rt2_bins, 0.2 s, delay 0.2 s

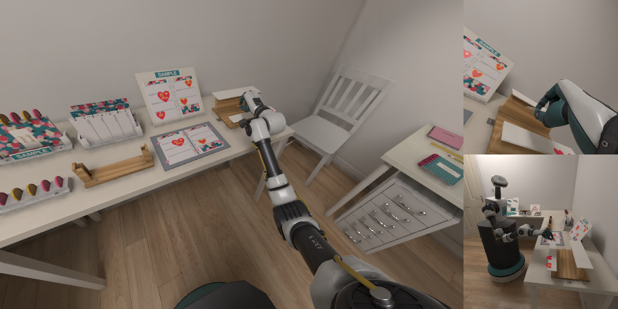R 741 -394 912, 78 -3 -63, 63 -4 78, 0, tips 15 40 124, 17 52 125, 6 44 66, -10 41 60, -21 40 54. Base. Head -26 34. Camera 177 -43 1262, 60 -36 -71, -43 -90 9

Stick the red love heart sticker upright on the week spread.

0 136 160 118 128 142 128 255 128 128 128 128 128 128 128 128 128 128 128 128 128 128 128 128 128 128 128 128
